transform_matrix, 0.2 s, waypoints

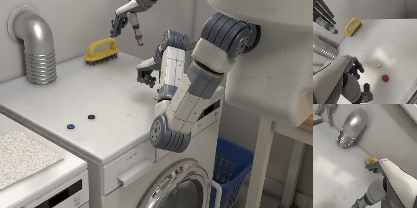R 524 -16 1026, 0 0 -100, 100 0 0, 96, tips 15 -12 123, 21 106 124, 4 106 125, -13 107 122, -28 104 102. L 360 34 907, 2 1 -100, -94 33 -1, 18, tips 17 -24 107, 17 -70 108, 6 -44 74, -10 -40 66, -21 -39 59. Camera -364 964 1472, 54 -70 -46, -78 -63 4
right matrix: 0.001 1.000 -0.001 0.524 1.000 -0.001 0.000 -0.016 0.000 -0.001 -1.000 1.026; gripper: 0.096; thumb: 0.015 -0.012 0.123; index: 0.021 0.106 0.124; middle: 0.004 0.106 0.125; ring: -0.013 0.107 0.122; little: -0.028 0.104 0.102
left matrix: -0.335 -0.942 0.018 0.360 -0.942 0.335 0.011 0.034 -0.017 -0.014 -1.000 0.907; gripper: 0.018; thumb: 0.017 -0.024 0.107; index: 0.017 -0.070 0.108; middle: 0.006 -0.044 0.074; ring: -0.010 -0.040 0.066; little: -0.021 -0.039 0.059

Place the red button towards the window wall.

right matrix: 0.001 1.000 0.000 0.524 1.000 -0.001 0.000 -0.016 0.000 0.000 -1.000 1.026
left matrix: -0.353 -0.935 0.018 0.344 -0.935 0.354 0.011 -0.005 -0.016 -0.013 -1.000 0.902; gripper: 0.019; ring: -0.010 -0.040 0.065; little: -0.021 -0.039 0.058
